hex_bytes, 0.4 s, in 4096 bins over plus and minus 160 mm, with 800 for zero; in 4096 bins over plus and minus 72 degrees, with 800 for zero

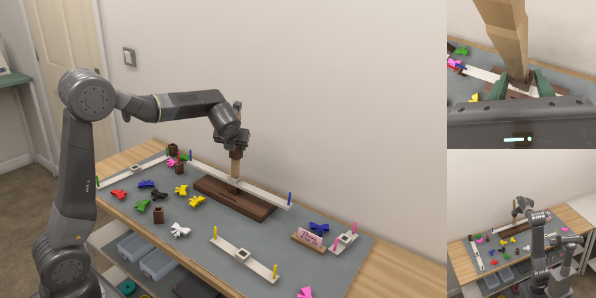R 53 537 1016, 19 72 67, 96 0 -28, 46. Base. Camera 773, 1 48 88, 100 -2 0

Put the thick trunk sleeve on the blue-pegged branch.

69A80496D800800800BA9800800800
